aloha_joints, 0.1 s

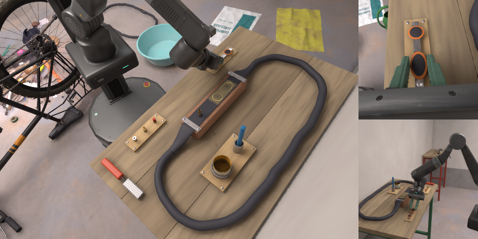R joints -23 46 80 58 60 67, 502 328 835, -17 72 -67, 97 22 0, 27. Torso joints 365. Camera 995 -108 1462, -48 23 -84, 57 82 -11
[-0.403, 0.801, 1.393, 1.004, 1.052, 1.170, 0.25, 0.365]

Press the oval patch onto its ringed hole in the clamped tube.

[-0.391, 0.759, 1.364, 0.968, 1.100, 1.229, 0.22, 0.365]
